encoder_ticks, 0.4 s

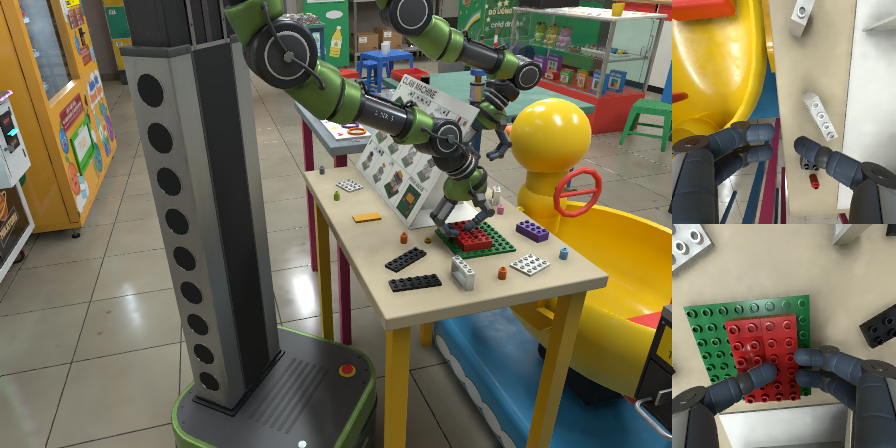R joints -46 15 50 -11 -26 -164, 434 128 23, 0 0 -100, -79 -62 0, 16, tips 0 -16 126, 12 18 129, -12 18 129. L joints 37 23 46 -4 -109 -7, 414 477 69, 0 -1 -100, -87 -50 1, 18, tips 0 18 130, 12 -17 130, -12 -17 131. Torso joints 777. Base. Camera 604 -821 542, -39 80 -46, 90 43 -3
1529,2214,2622,1924,1756,177,16,0,-16,126,12,18,129,-12,18,129,2464,2314,2570,1998,806,1970,18,0,18,130,12,-17,130,-12,-17,131,777,0,0,2048

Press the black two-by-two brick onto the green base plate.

1528,2187,2701,1935,1702,168,19,0,-19,129,12,17,131,-12,17,131,2575,2243,2635,1917,830,1858,19,0,18,130,12,-17,130,-12,-17,131,778,0,0,2048
